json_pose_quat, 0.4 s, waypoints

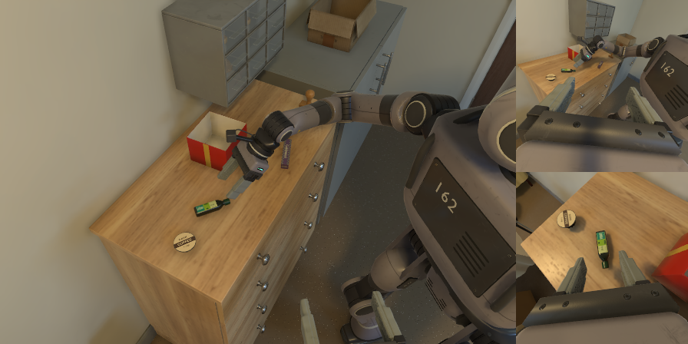R 501 -363 82, 65 8 -75, 13 -99 0, 60. L 427 99 323, -19 -94 -28, -98 19 4, 94. Camera 603 270 864, -18 -63 -75, -96 28 0
{"right": {"position": [0.501, -0.363, 0.082], "rotation": [0.022, -0.934, -0.059, -0.352], "gripper": 0.060}, "left": {"position": [0.427, 0.099, 0.323], "rotation": [0.472, 0.521, -0.609, 0.367], "gripper": 0.094}}

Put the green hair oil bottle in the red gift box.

{"right": {"position": [0.500, -0.363, 0.078], "rotation": [0.023, -0.933, -0.060, -0.354]}}
